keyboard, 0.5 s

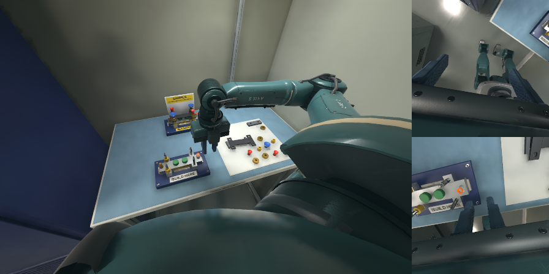R 12 375 309, 0 100 0, 95 0 30, 24. L -332 140 20, 0 100 0, 82 0 57, 110. Base. Head -34 46. Camera 476, 0 71 70, 100 0 0

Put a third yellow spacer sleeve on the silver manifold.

R> d114 f28 w40 x1
